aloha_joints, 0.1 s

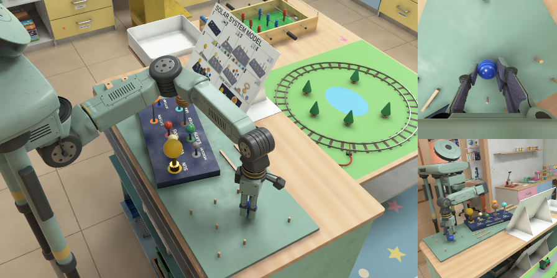R joints 4 103 92 93 77 87 -35, 570 -419 45, 0 0 -100, -87 -49 0, 36. Torso joints 580. Base. Camera -17 -914 1029, 48 55 -69, 75 -66 0
[0.062, 1.801, 1.606, 1.625, 1.343, 1.521, -0.616, 0.30, 0.580, 0.000, 0.000, 0.000]

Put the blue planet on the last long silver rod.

[0.062, 1.809, 1.598, 1.622, 1.334, 1.529, -0.614, 0.00, 0.580, 0.000, 0.000, 0.000]
